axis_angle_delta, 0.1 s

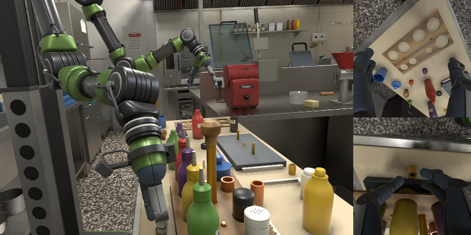R 482 -656 965, 9 3 -100, -30 95 0, 28, tips 0 -23 145, 12 22 146, -12 22 146. L 609 197 1108, 0 0 -100, 83 -56 0, 126, tips 0 75 145, 12 -74 147, -12 -74 147. Base. Camera 545 -1043 1238, -6 97 -23, 100 5 -5

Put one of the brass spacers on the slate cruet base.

right position: 0.0 -0.1 -1.0; rotation: -0.08 0.73 0.67 0.7; gripper: 2.3; thumb: 0.0 0.2 0.0; index: 0.0 -0.1 0.0; middle: 0.0 -0.1 0.0
left position: 0.0 0.0 0.0
